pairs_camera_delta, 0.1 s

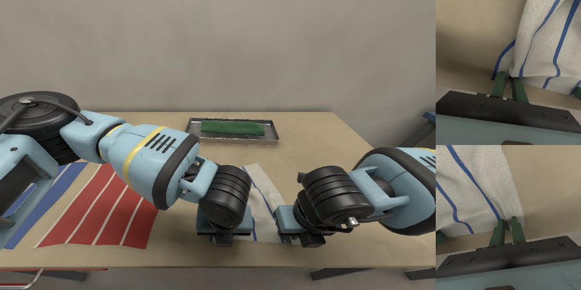R 183 231 375, 0 73 69, 100 0 0, 15. L 12 231 375, -1 73 68, 100 1 0, 16. Base. Head 0 43. Camera 1288, 0 -73 -68

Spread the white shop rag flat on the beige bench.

R: position x=+4 y=+1 z=+2 rotation rx=-0.5 ry=+0.0 rz=+0.0 grip=+7 | L: position x=-4 y=+2 z=+3 rotation rx=+0.0 ry=+0.0 rz=+0.1 grip=+6 | base forward=+0 left=+0 turn_left=+0.0 | head pan=+0.0 tilt=+0.1
